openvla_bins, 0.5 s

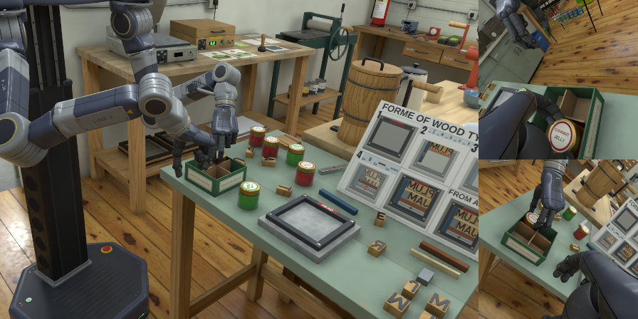R -116 20 975, -10 88 46, 70 -26 66, 58, tips 15 10 125, 24 83 126, 6 84 126, -10 40 66, -21 39 60. L -67 -20 1210, -10 88 46, -5 -46 88, 47, tips 14 -16 124, 23 -78 125, 5 -78 125, -10 -43 55, -22 -42 51. Base. Camera 615, 10 -88 -46

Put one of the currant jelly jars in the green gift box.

128 128 128 128 128 128 153 128 128 128 128 128 128 128 128 128 128 128 128 128 128 128 128 129 128 128 128 128 175 127 157 131 129 111 130 128 112 131 128 129 131 128 129 129 128 128 128
